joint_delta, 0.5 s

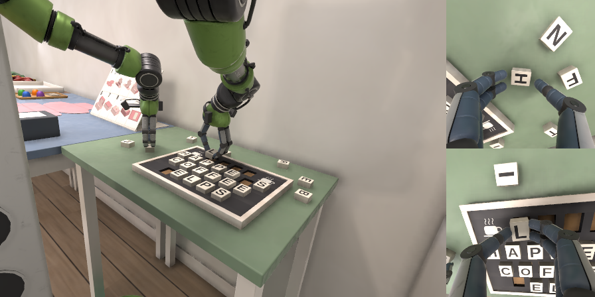R joints -30 1 72 47 -59 90, 400 50 45, 7 9 -99, 13 -99 -8, 25, tips 0 -22 145, 12 20 146, -12 20 146. L joints -8 -25 95 -42 -61 -94, 295 253 40, -1 -2 -100, 51 86 -2, 45, tips 0 31 146, 12 -30 147, -12 -31 147. Torso joints 830. Base. Camera -89 -453 296, 69 65 -32, 71 -70 9

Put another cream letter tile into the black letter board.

R486522466458502535485t500509497i500492498m500493498 L499512465491516519499t500500500i500501500m500500500 B500500500
